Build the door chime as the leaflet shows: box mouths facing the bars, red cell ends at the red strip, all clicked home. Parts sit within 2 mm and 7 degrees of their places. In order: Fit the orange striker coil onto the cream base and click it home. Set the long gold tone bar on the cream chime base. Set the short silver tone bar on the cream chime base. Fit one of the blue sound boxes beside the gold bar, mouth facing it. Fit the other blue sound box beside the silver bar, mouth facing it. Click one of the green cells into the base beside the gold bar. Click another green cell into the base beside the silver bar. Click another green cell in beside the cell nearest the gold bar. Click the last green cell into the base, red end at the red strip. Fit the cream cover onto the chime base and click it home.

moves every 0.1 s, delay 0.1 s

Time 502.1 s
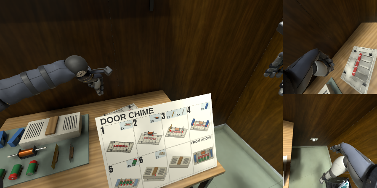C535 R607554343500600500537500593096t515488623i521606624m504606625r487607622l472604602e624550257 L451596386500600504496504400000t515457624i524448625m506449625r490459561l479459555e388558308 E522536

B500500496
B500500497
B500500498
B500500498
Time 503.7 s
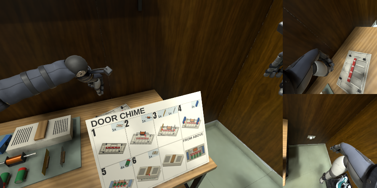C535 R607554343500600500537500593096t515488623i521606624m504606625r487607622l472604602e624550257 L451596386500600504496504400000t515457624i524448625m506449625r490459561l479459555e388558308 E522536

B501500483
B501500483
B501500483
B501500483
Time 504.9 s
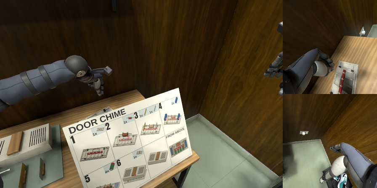C535 R607554343500600500537500593096t515488623i521606624m504606625r487607622l472604602e624550257 L451596386500600504496504400000t515457624i524448625m506449625r490459561l479459555e388558308 E522536

hold
hold
E504501
E523504
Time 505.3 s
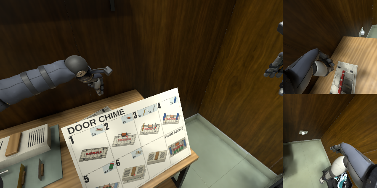C535 R607554343500600500537500593096t515488623i521606624m504606625r487607622l472604602e624550257 L451596386500600504496504400000t515457624i524448625m506449625r490459561l479459555e388558308 E522536

E553510
E587516
E614521
E627524
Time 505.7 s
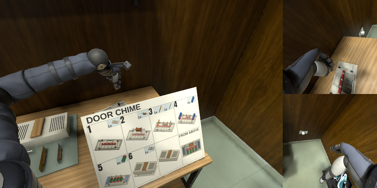C537 R626554322500600500553500585096t515488623i521606624m504606625r487607622l472604602e627549235 L480595393501600504479504402000t515457624i524448625m506449625r490459561l479459555e404557327 E532538

E623523
E602519
E568513
hold
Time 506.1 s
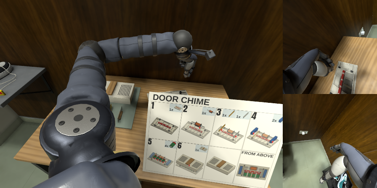C543 R656552242500600500590500543096t515488623i521606624m504606625r487607622l472604602e611547167 L571593380503600503430504429000t515457624i524448625m506449625r490459561l479459555e471555365 E564544

R500500499
hold
hold
hold
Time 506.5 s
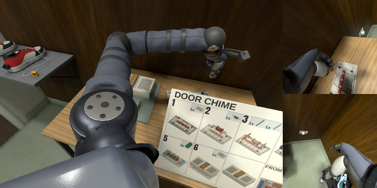C544 R657551229500600500593500536096t515488623i521606624m504606625r487607622l472604602e605546159 L583593374503600503424504435000t515457624i524448625m506449625r490459561l479459555e482555367 E569545

hold
L493501500500505500500
L484503501499510501500t501500500i500499500m500499500r500500501
R499499501 L470504503499517502500t500510501i500491501m501490501r500500502l500500502
R499499501 L460506504499524502500t500518501i501485501m500484501r500501505l500500503
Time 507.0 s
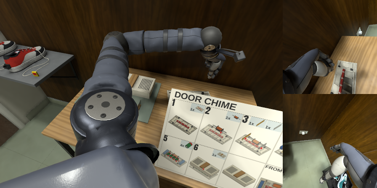C544 R657551229500600500593500535096t515488623i521606624m504606625r487607622l472604602e605546159 L579593374502600502420503441000t515457624i524448625m506448625r490459561l479459555e478554367 E569545

L453508504498529503500t500519500i500483500m500483500l500500502
L450508504498531503500t500512500r500500502l500500502
R500500499 L449508504499532503500r500500501
L448509504499532503500l500501501
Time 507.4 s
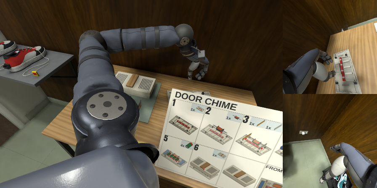C544 R657551229500600500593500535096t515488623i521606624m504606625r487607622l472604602e605546159 L558597376498600500402498483032t515477624i524429625m506430625r490460565l478460558e454551361 E569545

L448509504499533504500
L447509505500533504500e477499488
L447509504500533504500l501501501
L447509503500532504500
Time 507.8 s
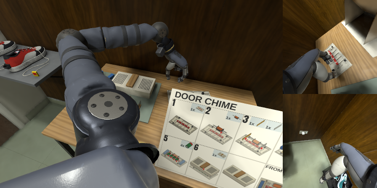C544 R657551229500600500593500535096t515488623i521606624m504606625r487607622l472604602e605546159 L538600378494600503403493524034t515478625i524428625m506429625r490460566l478460559e445549357 E569545

L447509503501532504500
R500500500 L447509504502533504500
L447509504502533503500
L447509503502533503500e488499491
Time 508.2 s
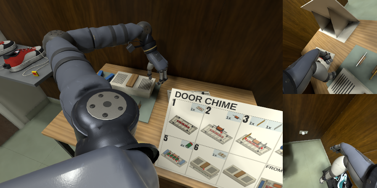C544 R657551229500600500593500535096t515488623i521606624m504606625r487607622l472604602e605546159 L515604380492599509426488566034t515478625i524428625m506429625r490460566l479461560e438548352 E569545

L446509503502533503500e486500489
L446509503503533503500e487498489
L446509503503532503500e486496487
L446509503503532503500e485497486
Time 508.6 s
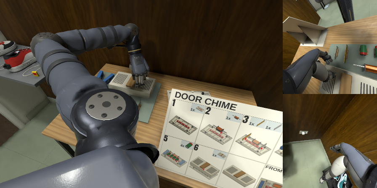C544 R657551229500600500594500535096t515488623i521606624m504606625r487607622l472604602e605546159 L490608382496598517471482594034t515478625i524428625m506429625r490460566l479461560e430547346 E569545

L446509504503533502500
R500500499 L448510504503532501500
R500501500 L454514503503526501500
L466516502502520501500
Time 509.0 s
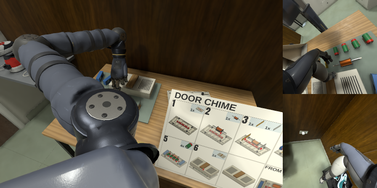C544 R657552229500600500593500535096t515488623i521606624m504606625r487607622l472604602e605547158 L468613383504597522516477596034t515478625i524428625m506429625r490460566l479461560e423546338 E569545

R500500500 L482515501501512501500
L495511501
L500506501
L499503500
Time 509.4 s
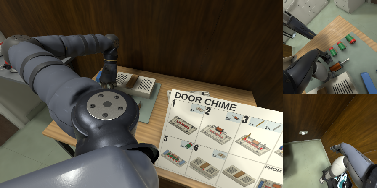C544 R657552229500600500593500535096t515488623i521606624m504606625r487607622l472604602e605547158 L461619384507597523530476592034t515478625i524428625m506429625r490460566l479461560e422546337 E569545

hold
hold
hold
hold
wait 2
